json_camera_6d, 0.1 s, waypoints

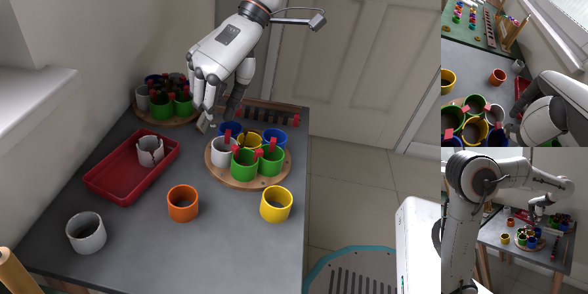R 2 -63 649, -7 74 67, -75 40 -53, 4, tips 21 48 176, 22 85 178, 9 62 106, -14 57 94, -30 56 84. Base. Camera 493, 5 -74 -67
{"arm": {"position": [0.002, -0.063, 0.649], "rotation": [0.656, 0.540, -0.528, -0.751, 0.400, -0.525], "gripper": 0.004, "thumb": [0.021, 0.048, 0.176], "index": [0.022, 0.085, 0.178], "middle": [0.009, 0.062, 0.106], "ring": [-0.014, 0.057, 0.094], "little": [-0.030, 0.056, 0.084]}, "base": [0.000, 0.000, 0.000]}

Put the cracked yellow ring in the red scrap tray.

{"arm": {"position": [0.032, -0.062, 0.650], "rotation": [0.767, 0.447, -0.460, -0.640, 0.489, -0.592], "gripper": 0.003, "thumb": [0.021, 0.049, 0.176], "index": [0.022, 0.085, 0.178], "middle": [0.009, 0.062, 0.106], "ring": [-0.014, 0.058, 0.094], "little": [-0.030, 0.055, 0.083]}, "base": [0.000, 0.000, 0.000]}
